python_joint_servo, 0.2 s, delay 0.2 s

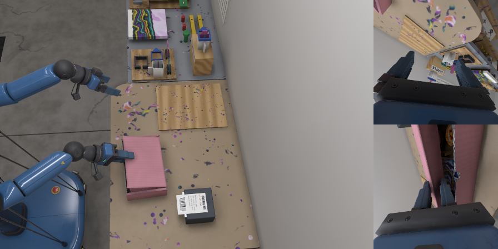R joints -38 -2 88 -44 -42 -34, 538 6 101, 85 6 -53, -53 -3 -85, 24. L joints 12 -15 123 0 -64 20, 482 302 187, 69 15 -71, -43 87 -24, 94. Torso joints 797. Base. Camera 610 -593 1372, 12 50 -86, 99 -12 7
right.servo_j([-0.657, -0.032, 1.537, -0.773, -0.732, -0.600])
right.gripper.move(0.024)
left.servo_j([0.213, -0.265, 2.155, 0.003, -1.109, 0.341])
left.gripper.move(0.094)
torso.move(0.797)
base.move(0.000, 0.000, 0.000)

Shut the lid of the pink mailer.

right.servo_j([-0.624, 0.021, 1.585, -0.513, -0.931, -0.834])
right.gripper.move(0.029)
left.servo_j([0.212, -0.264, 2.153, 0.002, -1.109, 0.343])
